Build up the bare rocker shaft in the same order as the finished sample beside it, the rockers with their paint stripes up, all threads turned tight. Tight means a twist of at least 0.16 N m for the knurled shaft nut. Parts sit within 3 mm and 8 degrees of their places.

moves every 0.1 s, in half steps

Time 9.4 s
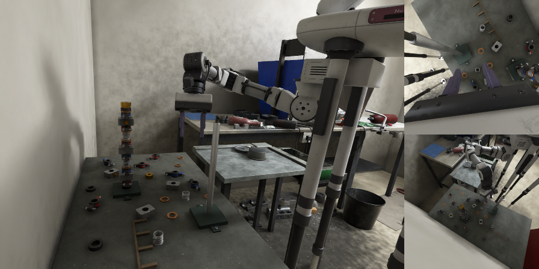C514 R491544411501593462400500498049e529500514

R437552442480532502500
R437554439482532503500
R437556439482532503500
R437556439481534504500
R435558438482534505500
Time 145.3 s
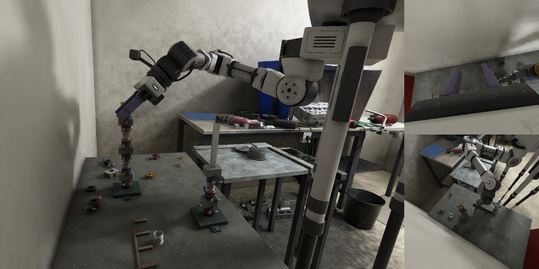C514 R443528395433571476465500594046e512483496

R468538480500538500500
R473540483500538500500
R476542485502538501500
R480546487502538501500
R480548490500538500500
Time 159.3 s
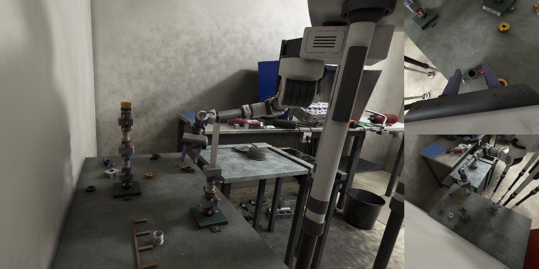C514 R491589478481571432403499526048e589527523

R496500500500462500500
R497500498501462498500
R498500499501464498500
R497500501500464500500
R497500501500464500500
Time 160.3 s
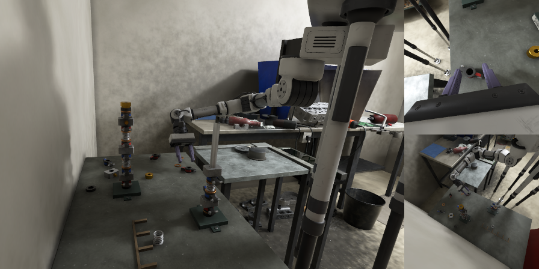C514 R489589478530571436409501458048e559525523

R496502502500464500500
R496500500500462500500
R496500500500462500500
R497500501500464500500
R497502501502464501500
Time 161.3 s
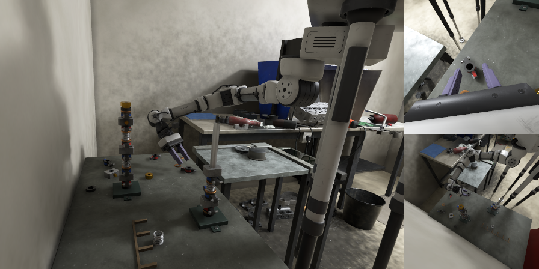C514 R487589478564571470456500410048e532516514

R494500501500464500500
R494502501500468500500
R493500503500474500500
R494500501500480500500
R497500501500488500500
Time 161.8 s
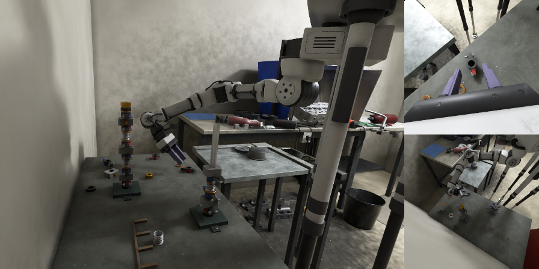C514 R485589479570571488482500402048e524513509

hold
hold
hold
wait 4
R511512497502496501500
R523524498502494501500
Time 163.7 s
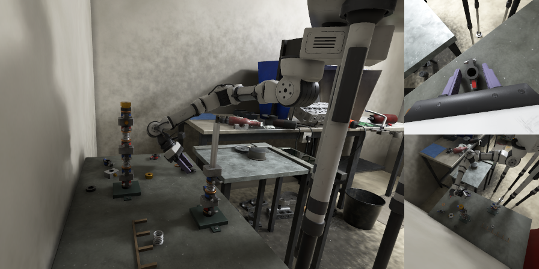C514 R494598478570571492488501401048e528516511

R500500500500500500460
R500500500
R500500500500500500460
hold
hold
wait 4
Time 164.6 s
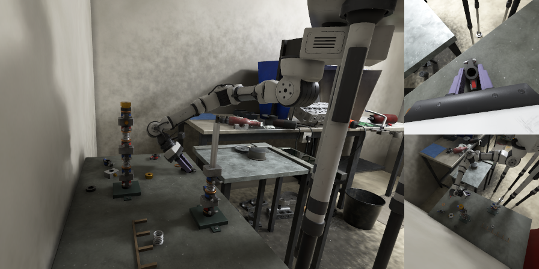C514 R494598478570571492488501401029e528516511

R500474500
R501444498
R505424489500506500500e510450514
R510414473500514500500e507426511
R517410458498522499500
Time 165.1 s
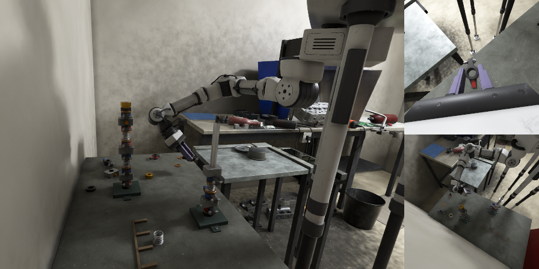C514 R495581474569572488482501402029e530506513

R521408445498528499500e528438515
R524410435498530499500
R525410431499532497500
R526414429499536497500
R526416429498538499500
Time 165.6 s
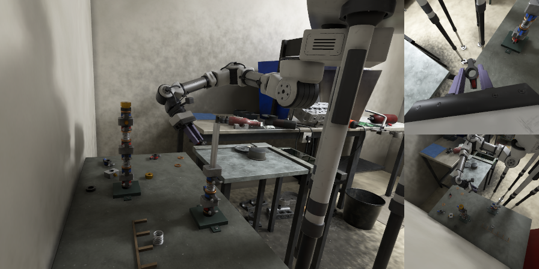C514 R501558456562571468454501411029e538492517

R527418427498538499500
R527418427498538499500
R526420424498540499500
R526422424498540499500
R527424423498538499500
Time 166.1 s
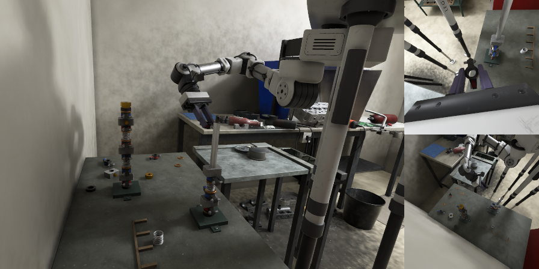C514 R508537436547571449426501433029e550480519

R527424420500536500500
R528428418500534500500e528466501
R528434418498532499500e519488507
R526444424497528501500e508502505
R524454432497524501500e504494498
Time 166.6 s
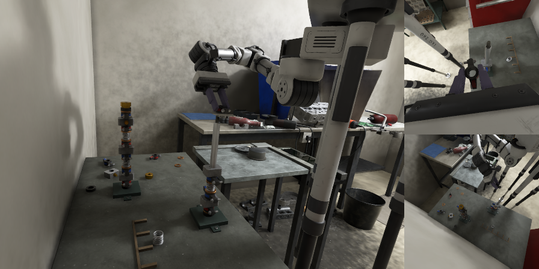C514 R515520415531572438410501456029e556473519

R520466442497518501500e494494494
R517478450498512499500e483504497
R512490463498508499500e482508498
R509498475
R503502488
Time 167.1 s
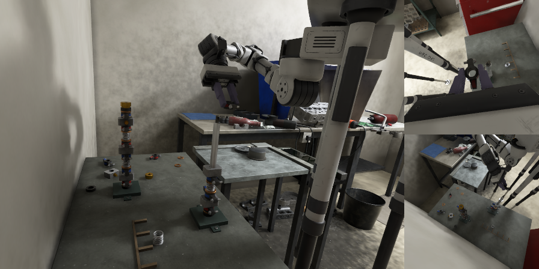C514 R519516404526571435407501464029e553472518

R500500496499502502500
R500500500
hold
hold
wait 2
R484500480
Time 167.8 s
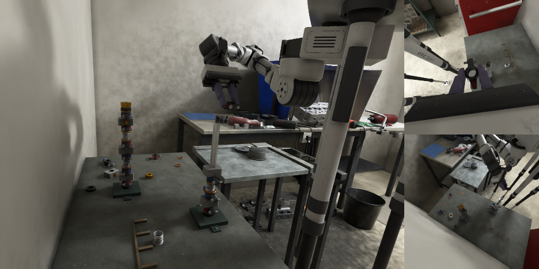C514 R519516404525571434406500465029e553472518

R470500462e441500477
R464504456e429516477
R468508461
R478512475
R490516489
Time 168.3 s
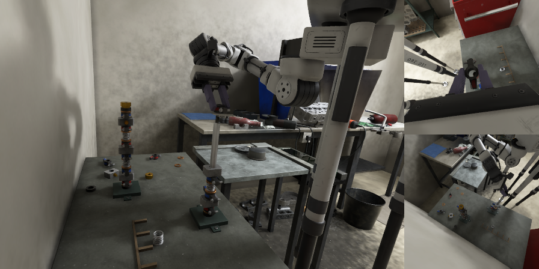C514 R511518395525571435407500464029e538473513

R498520496
R500524500
R500520500
R500516500
R500514500
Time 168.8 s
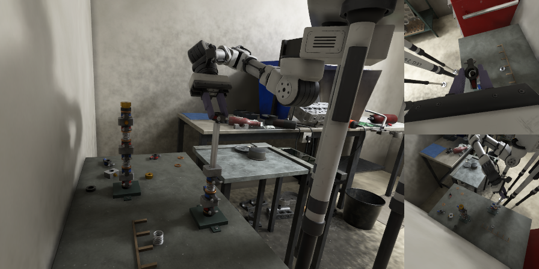C514 R510523394525571434406500465029e537475513

R500514500
R500514500
R500518500
R500528500
R500542500
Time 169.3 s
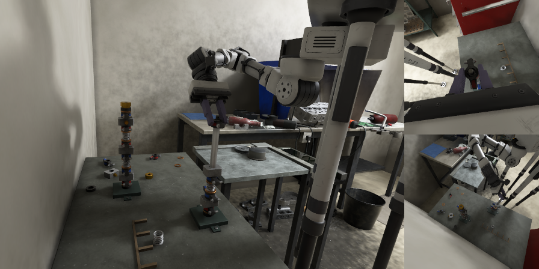C514 R510529394525571434406500465029e536477513

R500560500
R499576502e485524498
R499588502e480528494
R502592501e478530493
R502572501e483524497
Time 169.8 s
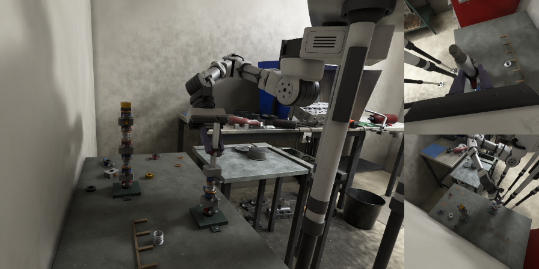C514 R510550394525571434407500464029e531484512

R499544502500502500500e490514496
R499520502
R500510500
R500506500
R500506500
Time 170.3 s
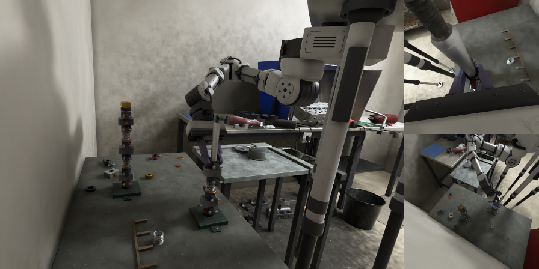C514 R510557394524571434406500465029e529487512

R500504500
hold
hold
R500504500500498500519
hold
R500504500500500500500
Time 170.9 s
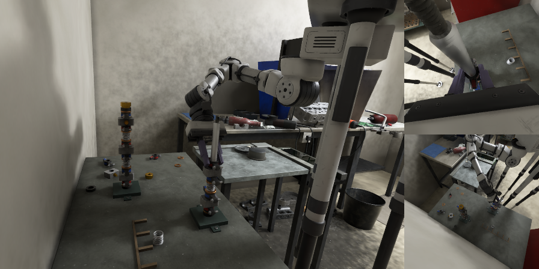C514 R510557395525571434407500465039e529487512

hold
hold
hold
R496488510
R490468527
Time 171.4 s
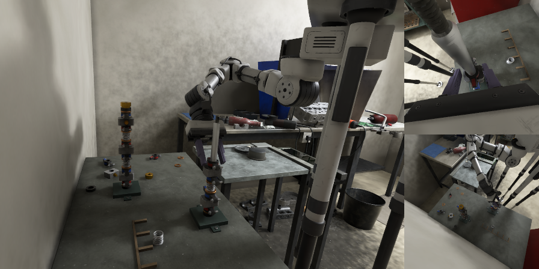C514 R510555396525571434406500465048e530487512

R482456543500502500500
R478456554
R476470565500504500500
R473490577500510500500
R470508590500516500500
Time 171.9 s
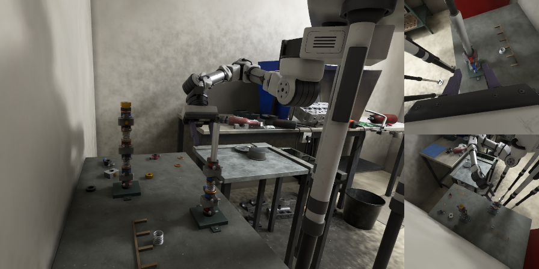C514 R504548414520571433404500471048e546487520

R470520597500518500500e577510527
R471528600500520500500
R472532598501522498500
R472534598501524498500
R472536598500526500500
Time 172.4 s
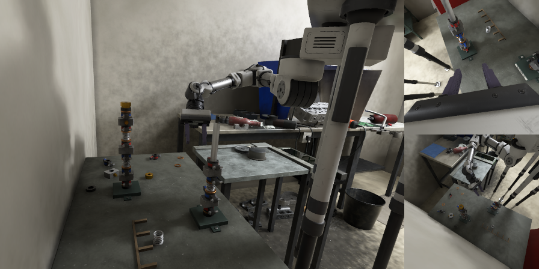C514 R497556441507571430400500491048e566492526

R472538598500526500500
R473540596502526501500
R473542596502526501500
R473544596500526500500e534518502
R474546597500526500500e528520501
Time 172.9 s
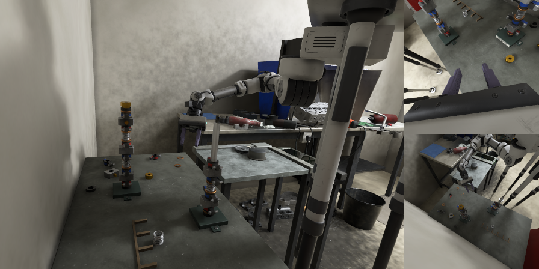C514 R490567467490571430401500515048e579498527

R474546594502526501500
R475548593503524499500
R473550592501522498500
R476550584500520500500
R479546572500516500500
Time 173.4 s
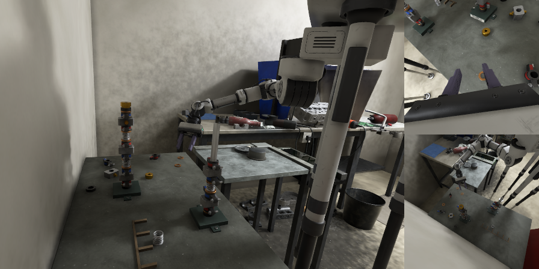C514 R484580491476571434406500535048e583507527

R483544558502512501500
R485540543502510501500
R488534526
R491526511500504500500
R495516504
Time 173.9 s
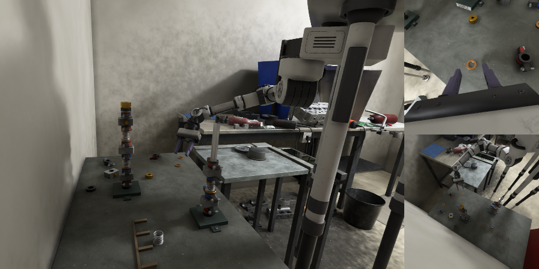C514 R481589499471571435409500541048e581514527

R499506502
hold
hold
hold
hold
R499514487
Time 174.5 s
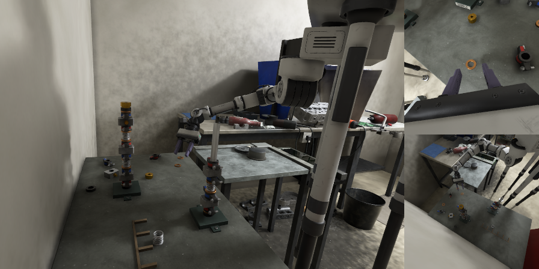C514 R481590499471571436409500541048e580514527

R495528473
R492536464
R491534466
R491528473
R493522481
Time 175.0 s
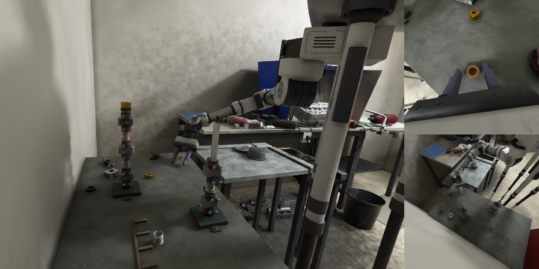C514 R479598491471571436409500541048e577519526

R495512490
R497506493
hold
R499506494500500500460
R499506494500500500460
R499506494500500500460
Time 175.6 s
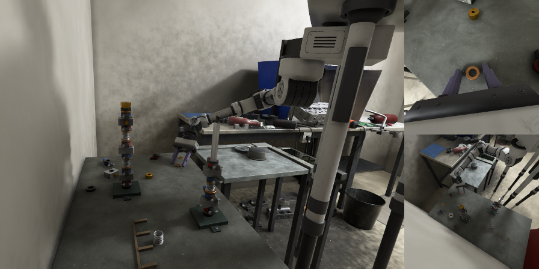C514 R478599491471571436409500541048e577520526

hold
R498506496500498500466
hold
hold
hold
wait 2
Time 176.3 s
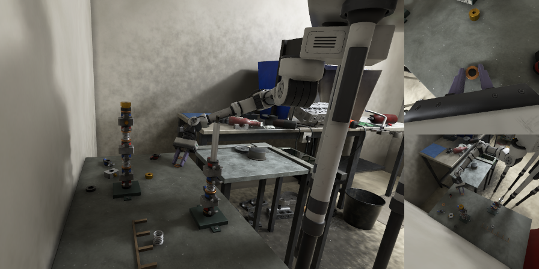C514 R478599490471571436409500541030e577520526

R500476500
R501446498e507456507
R503416492500496500500e505442508
R508404484500492500500
R514400471500484500500
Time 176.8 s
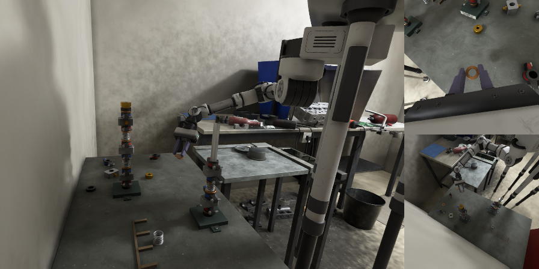C514 R479583488473571435408499538030e578509527

R519402458498478499500
R521406447498474499500
R525410442498472499500
R526412436498468499500
R527416434500466500500e477452495
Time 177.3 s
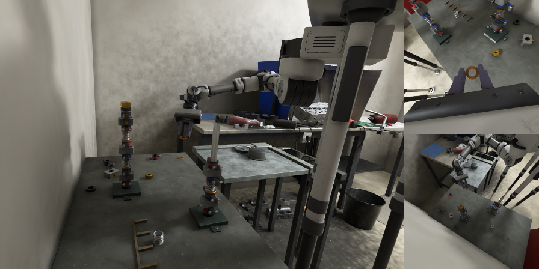C514 R484558474489571431401500515030e577496527

R529418431500466500500
R530420429498466499500
R529424428498464499500
R530426427498462499500
R532428423498462499500e454466487
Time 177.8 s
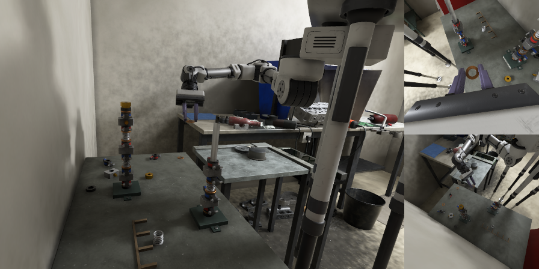C514 R492537455513571431402500482030e568486525

R533432421500464500500
R532436419500464500500
R533438417498464499500
R533444414498466499500e433476475
R534452413498468499500e430472468
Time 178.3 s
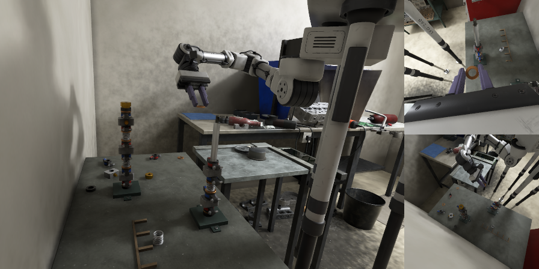C514 R500520432535571439413500451030e553477520

R534460408500468500500e426474463
R535468406500470500500e422478456
R536480405498472499500e421484453
R536490405498474499500e417504452
R533504410500478500500e416526454
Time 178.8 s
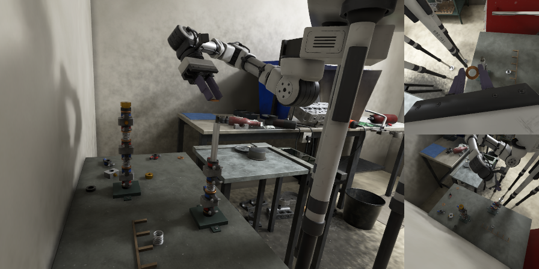C514 R509512407551571451430501429030e532473508

R528512421500484500500
R524514435498490499500
R520516449
R515516462499498502500
R510512473
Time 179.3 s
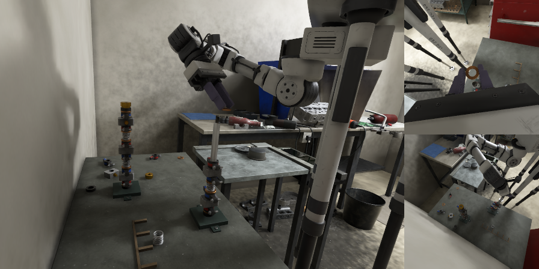C514 R515516390555571456437501422030e518476499

R504506486
hold
R500500500
hold
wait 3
R490500512
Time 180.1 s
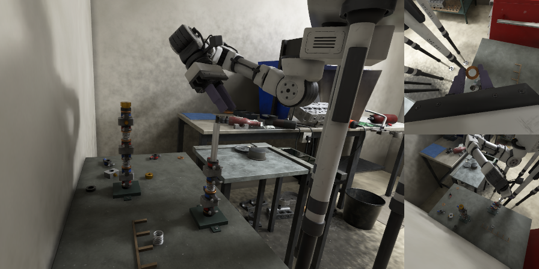C514 R516517388555571456437500422030e517476498

R481502526
R478506531e513508517
R480508528e510506514
R487512518e506506509
R495516508e502506504
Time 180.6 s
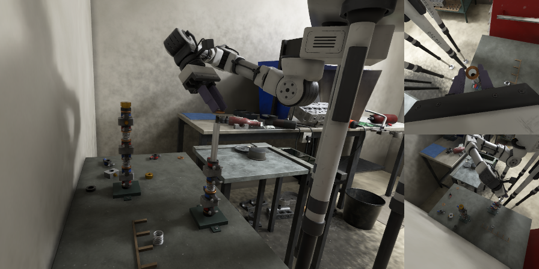C514 R511519395554571456437500422030e519478501

R498522503e499508502
R500524500e496510500
R500522500e497508501
R500518500
R500514500
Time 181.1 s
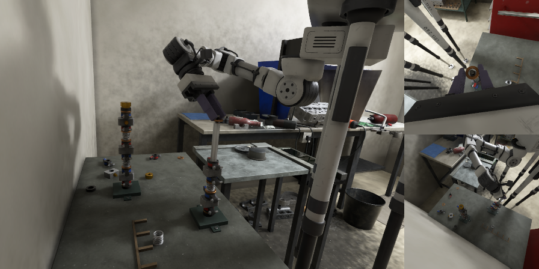C514 R511524395555571456437500422030e519480501

R500512500
R500514500
R500520500
R500530500
R500542500
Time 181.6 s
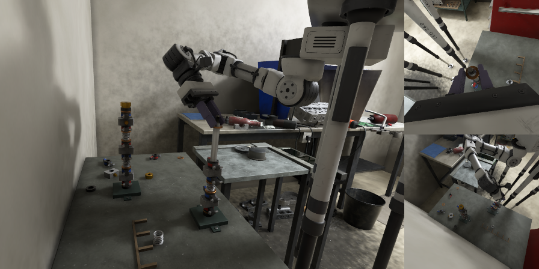C514 R511529395555571456437500422030e518482502

R500560500
R500574500e491530499
R500576500e491530499
R500570500e493530500
R499552502e496522502
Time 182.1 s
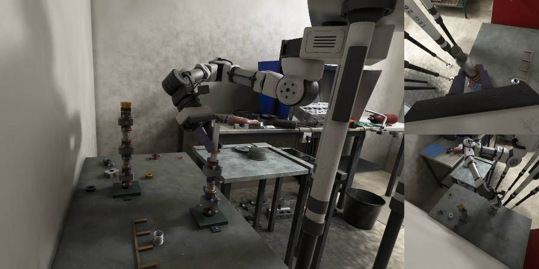C514 R511548395555571456437500422030e516491501

R499532502e497512498
R500518500e499506502
R500510500500500500500e498504499
R500504500
hold
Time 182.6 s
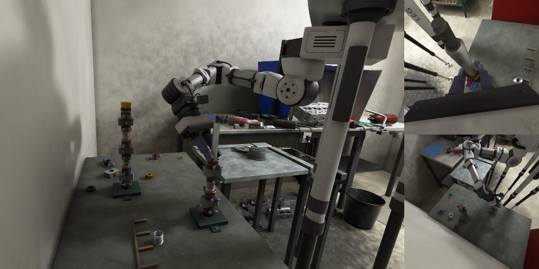C514 R511552395555571456437500422030e515493501

hold
R500504500500500500519
hold
hold
hold
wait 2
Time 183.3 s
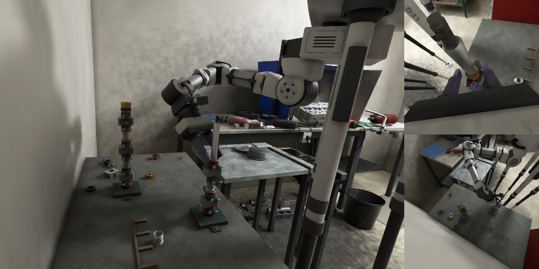C514 R511553395555571456437501422049e515493501

R491488506
R477468518
R460452534500502500494
R447446547500504500500
R441458560500510500500e532482525
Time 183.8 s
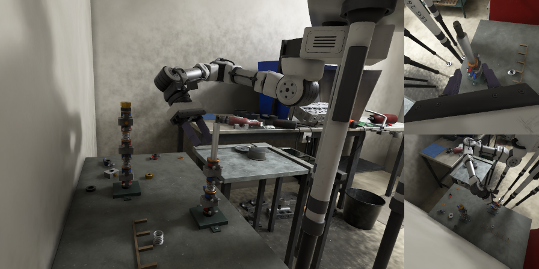C514 R501543404554571454435500424043e519490504

R441478572500518500500e544488535
R449504567500522500500e541502533
R459528550500522500500e532514527
R465550518500524500500e513522513
R469566485500526500500
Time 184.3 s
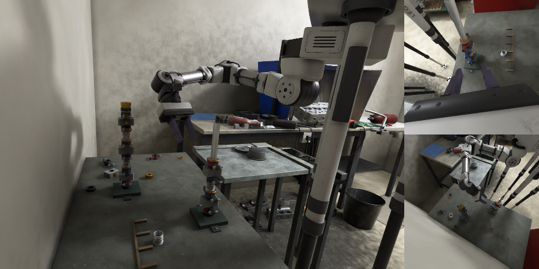C514 R490549416543571444421500439043e527491511

R470574458500530500500
R471578437500536500500
R474576425502538501500
R476572419502538501500
R476568414501536503500e457510463
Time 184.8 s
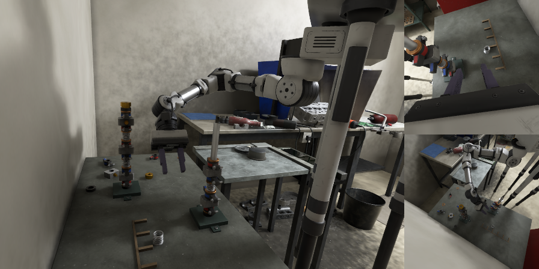C514 R482569398523571434405501468043e520500507

R477568412499534502500e450502455
R481564417499530502500e447502445
R485558427500526500500e451502446
R489550439500518500500e456504446
R492544452e466510457
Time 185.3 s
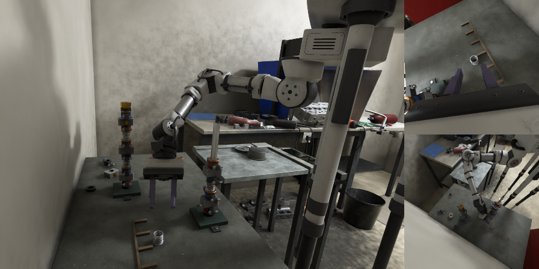C514 R477585379508571430401500489043e507502493

R495536466501504503500e474512467
R498528477e484510476
R499516487
hold
R501502498
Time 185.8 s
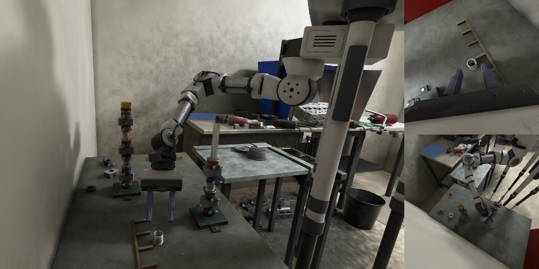C514 R477590374507571430401500490043e503504488

hold
R500500500
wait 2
R500508488
R502518478
R504524472
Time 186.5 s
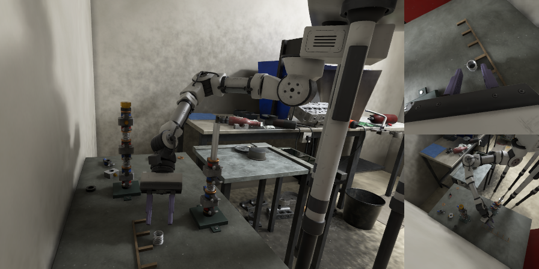C514 R477592372507571430401500490043e502505485

R504524472
R503520476
R501516484
R501510491
hold
